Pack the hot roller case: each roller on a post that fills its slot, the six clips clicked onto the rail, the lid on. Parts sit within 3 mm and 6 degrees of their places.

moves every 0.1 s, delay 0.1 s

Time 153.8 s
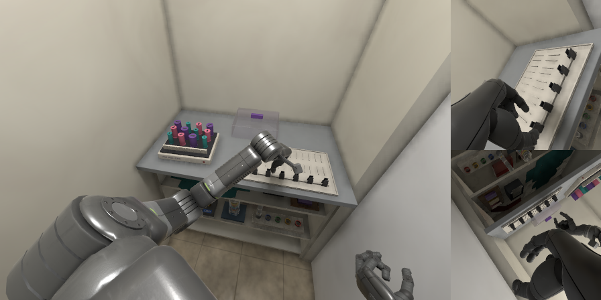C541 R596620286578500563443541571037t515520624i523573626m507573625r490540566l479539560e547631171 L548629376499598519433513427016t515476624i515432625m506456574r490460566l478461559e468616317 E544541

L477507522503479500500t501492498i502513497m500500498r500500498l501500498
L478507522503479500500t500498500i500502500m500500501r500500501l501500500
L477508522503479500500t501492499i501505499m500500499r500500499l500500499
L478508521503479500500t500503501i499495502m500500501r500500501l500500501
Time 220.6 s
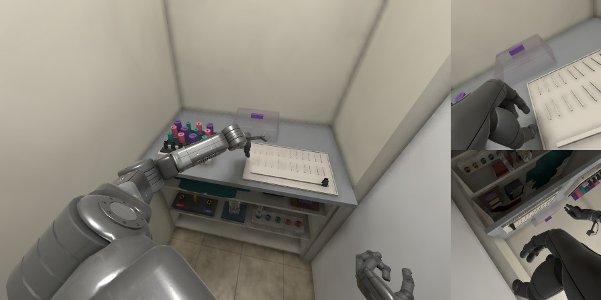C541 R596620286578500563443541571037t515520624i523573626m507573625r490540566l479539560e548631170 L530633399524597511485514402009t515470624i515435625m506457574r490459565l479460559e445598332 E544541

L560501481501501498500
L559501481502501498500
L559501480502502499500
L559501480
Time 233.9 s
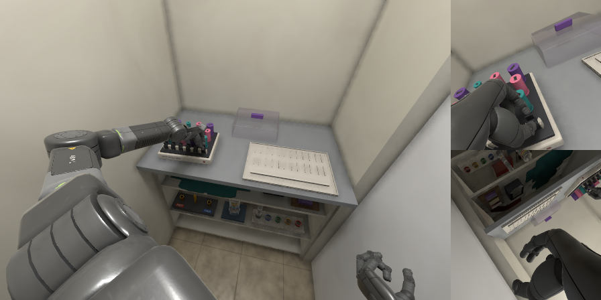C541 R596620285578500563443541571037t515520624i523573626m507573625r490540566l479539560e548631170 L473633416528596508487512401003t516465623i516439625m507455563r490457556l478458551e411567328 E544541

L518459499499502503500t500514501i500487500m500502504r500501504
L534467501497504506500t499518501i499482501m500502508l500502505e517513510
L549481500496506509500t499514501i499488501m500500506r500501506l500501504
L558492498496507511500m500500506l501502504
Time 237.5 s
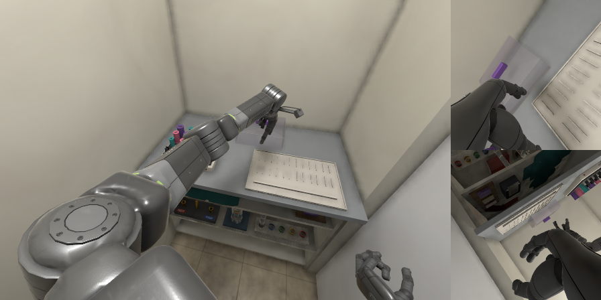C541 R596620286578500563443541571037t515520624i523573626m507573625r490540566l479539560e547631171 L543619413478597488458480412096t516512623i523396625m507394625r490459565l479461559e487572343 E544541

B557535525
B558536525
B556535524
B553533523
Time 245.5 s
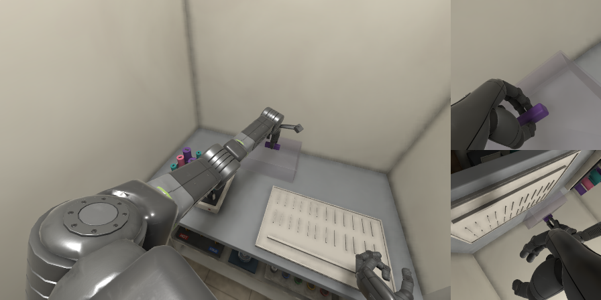C541 R596620286578500563443541571037t515520624i523573626m507573625r490540566l479539560e547631170 L554635416500600500461500408014t515466623i523437624m506438624r490460562l479461556e494586334 E544541

L498475498l500500498
L497456497t501487496i499507498m500508497r500500497l500500498
L494441496m500508497l500500498
L492436495t501486496r500499497l500499498
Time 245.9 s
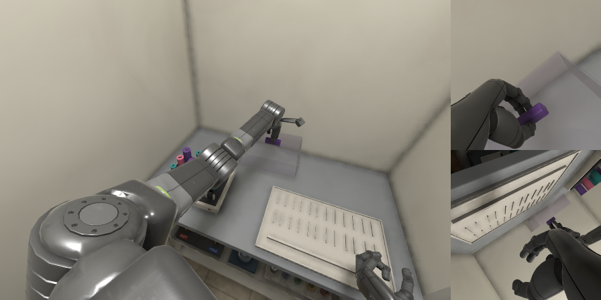C541 R596620285578500563443541571037t515520624i523573626m507573625r490540566l479539560e547631170 L553623416500600500461500408013t516466623i523438624m506438625r490460559l479460554e491585335 E544541

L486441492
L475450488
L462464483r499499499l500499499e465510506
L452480479500499500500
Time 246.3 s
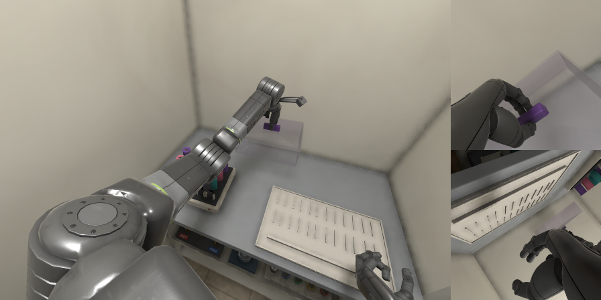C541 R596620285578500563443541571037t515520624i523573626m507573625r490540566l479539560e547631170 L544604412500600501461501408013t516466623i523438624m506438625r490459557l479459552e483586338 E544541

L446492476
L444497475499499500500m499508497r500499499l500499499
L443498474
L444498475
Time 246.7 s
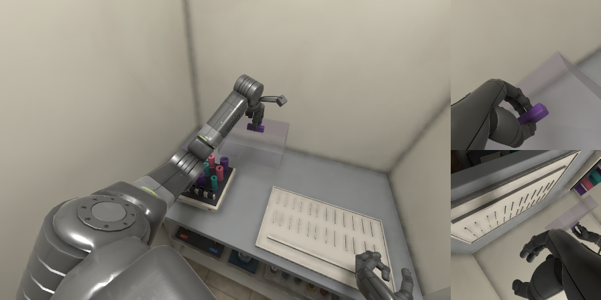C541 R596620285578500563443542571037t515520624i523573626m507573625r490540566l479539560e548631170 L525602404501600501463501407013t516466623i523438625m506438625r490458556l478458551e465595336 E544541

L444499474499499501500
L445498475
L445499475
L444498476500499500500
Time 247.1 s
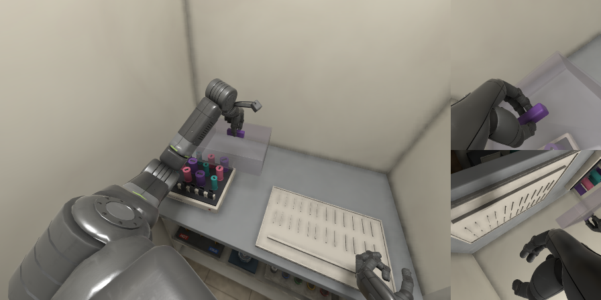C541 R596620285578500563443541571037t515520624i523573626m507573625r490540566l479539560e548631170 L504602395500600500463500407013t516466624i523437625m506438625r490457556l478458551e447600331 E544541

L444499475
L444498476
L447499476499499500500
L450499478
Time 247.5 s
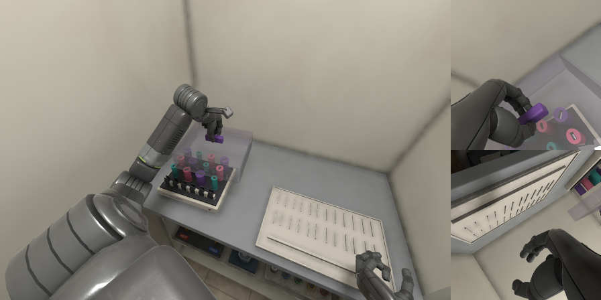C541 R596620285578500563443541571037t515520624i523573626m507573625r490540566l479539560e548631170 L486602387500600501464501407013t516466624i523438625m506438625r490457556l478458551e434602324 E544541

L457500481
L465501485
L477502490t500485495
L488501495
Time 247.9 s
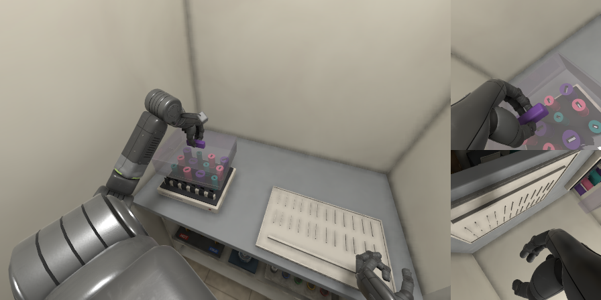C541 R596620285578500563443541571037t515520624i523573626m507573625r490540566l479539560e548631170 L470603380501600500465501406013t516466624i523438625m506438625r490457556l478458551e423606313 E544541

hold
hold
L501499500500500501500
L502499500
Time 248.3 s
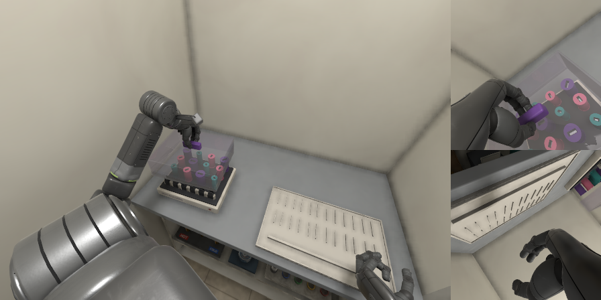C541 R596620285578500563443542571037t515520624i523573626m507573625r490540566l479539560e548631170 L469604380500600500465500406013t515466623i523438625m506438625r490457556l478458551e422606312 E544541

L506503500500502502500
L510509501500505503500
L510519502499505504500
L509528503499502504500
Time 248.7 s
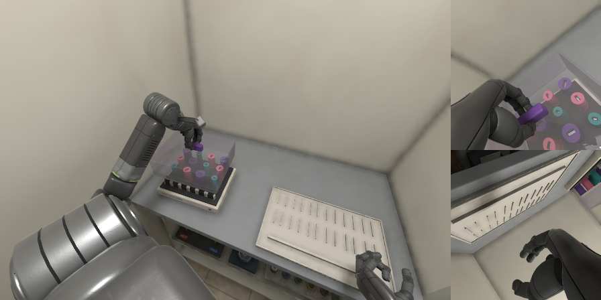C541 R596620285578500563443541571037t515520624i523573626m507573625r490540566l479539560e548631170 L471607380497600500461499408013t515466623i523438624m506438625r490457556l478458551e422606312 E544541

L507534502499500503500
L506534502499500503500
L504528501
L502521500
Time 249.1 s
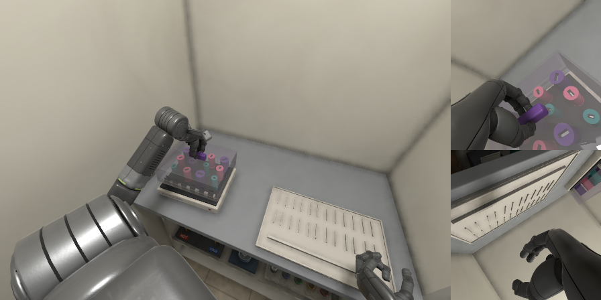C541 R596620285578500563443541571037t515520624i523573626m507573625r490540566l479539560e548631170 L472620381493600498461495408013t515466623i523438624m506438625r490457556l478458551e423610309 E544541

L497512497
L493504496
L492501496501500498500
L495503497501500497500
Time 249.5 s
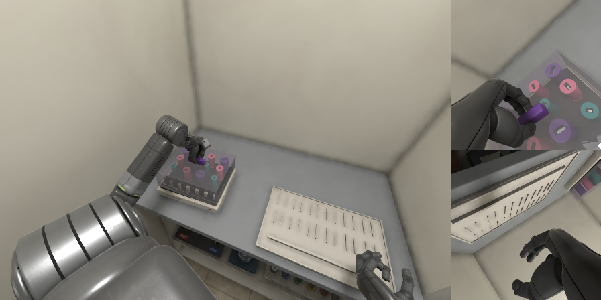C541 R596620285578500563443541571037t515520624i523573626m507573625r490540566l479539560e548631170 L470624380494600499460496408013t515466623i523437625m506438625r490457556l478458551e422611305 E544541

L498506498502500497500
L501506499502500497500
L502504500
hold
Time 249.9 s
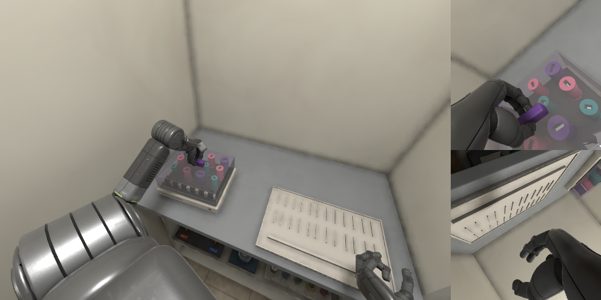C541 R596620286578500563443541571037t515520624i523573626m507573625r490540566l479539560e548631171 L470626380498600501461500408013t515466623i523438624m506438625r490457556l478458551e422613301 E544541

hold
hold
L502501500t499493497i500503499m500504498
L502499500t500499500i500499500m500500501
L502498500t500501500m500499500
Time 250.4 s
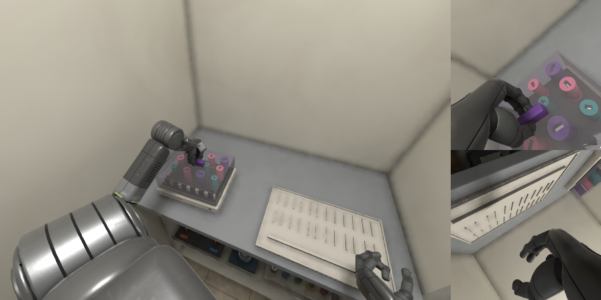C541 R596620286578500563443541571037t515520624i523573626m507573625r490540566l479539560e548631171 L470626380498600501461500408014t515467623i523438624m506438625r490457556l478458551e422613302 E544541

L502494499i500499500
L502480497t500501500i500499500m500499500
L504464493t500501500i500498500m500498500
L518459488t500509500i500491500m500491499r500501502l500501502
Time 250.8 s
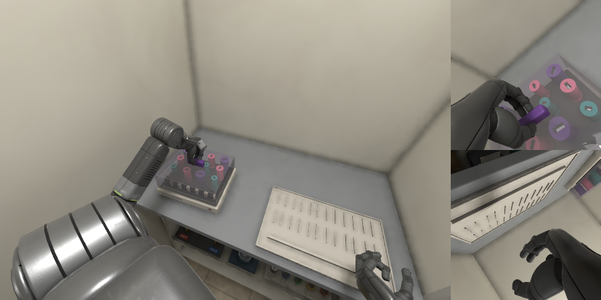C541 R596620286578500563443542571037t515520624i523573626m507573625r490540566l479539560e548631170 L470620379498600501460500408018t515469624i523435625m506436625r490457556l478458551e421612304 E544541

L534466484t500515501i500485501m500485500r500501504l500501503
L549476481t500519500i500481500m500482500r500503505l501502506
L556482481t500515500i501487500r500501506l500501503
L558485480t500509500i501495500m501493500r500500504l501502504
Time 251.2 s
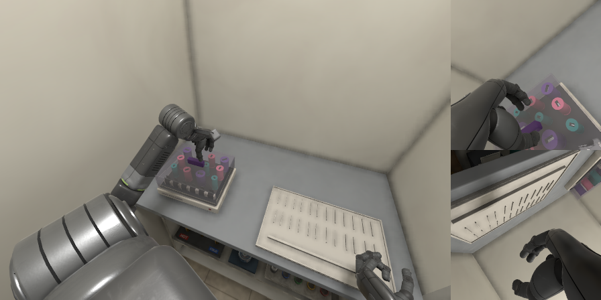C541 R596620286578500563443541571037t515520624i523573626m507573625r490540566l479539560e548631171 L483610374498600501460500408050t515484624i523418625m506420625r490460561l478460555e425609311 E544541

L556486482r500499503l501501503
L537490487r500500502
L518495494r500500502l500500502
hold
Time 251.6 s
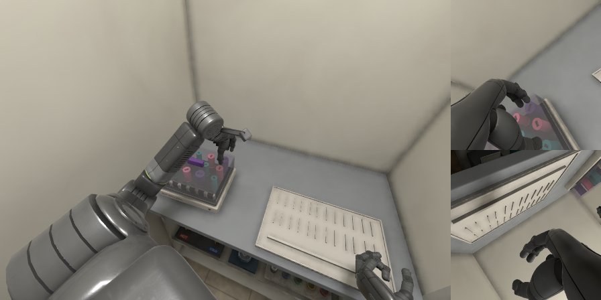C541 R596620286578500563443541571037t515520624i523573626m507573625r490540566l479539560e547631171 L500606368497600501461500408060t515491624i524416625m507416625r490459565l479461559e436607321 E544541

Li500499500r500500501
hold
hold
hold
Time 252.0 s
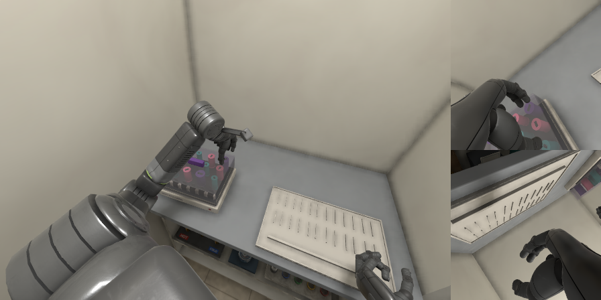C541 R596620286578500563443541571037t515520624i523573626m507573625r490540566l479539560e548631171 L500606368498600501460500408060t515491624i524416625m507416625r490459566l478461559e437607321 E544541

L503500500
hold
hold
hold
hold
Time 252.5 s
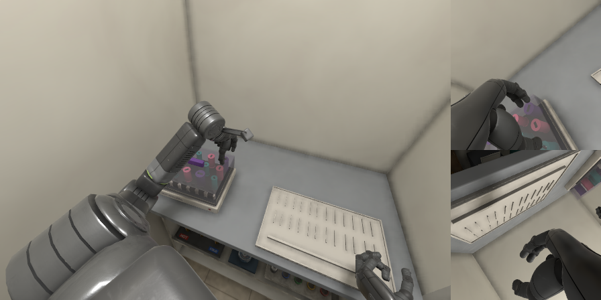C541 R596620286578500563443542571037t515520624i523573626m507573625r490540566l479539560e548631171 L500606368498600501460500408060t515491624i524415625m507416625r490459566l478461559e437608321 E544541

hold
hold
hold
hold
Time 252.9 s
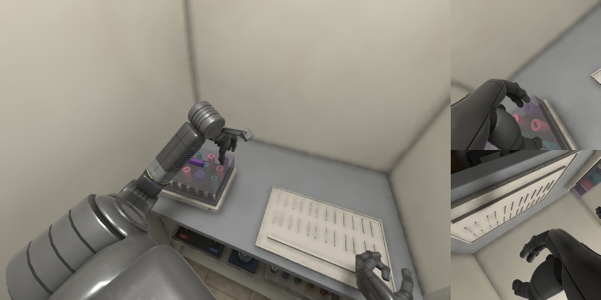C541 R596620286578500563443541571037t515520624i523573626m507573625r490540566l479539560e548631171 L500606368498600501460500408060t515491624i524415625m507416625r490459566l478461559e437608321 E544541

hold
hold
hold
hold
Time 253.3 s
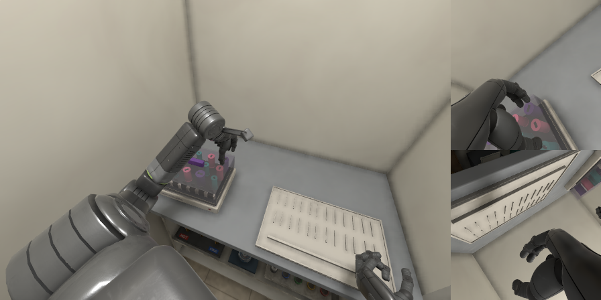C541 R596620286578500563443541571037t515520624i523573626m507573625r490540566l479539560e548631171 L500606368498600501460500408060t515491624i524415625m507416625r490459566l478461559e437608321 E544541

done
